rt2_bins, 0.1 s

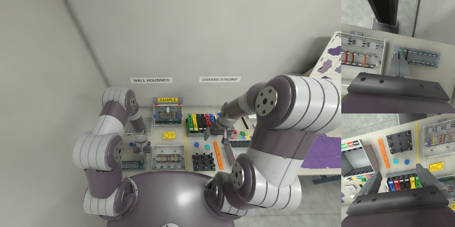R 321 -238 255, 0 0 -100, 0 100 0, 94. L 265 164 80, -42 1 -91, -1 100 2, 4. Base. Head 0 52. Camera 17 0 846, 62 0 -78, 0 -100 0

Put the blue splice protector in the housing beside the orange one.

0 128 128 128 128 128 128 0 133 112 130 128 128 128 255 128 128 128 128 128
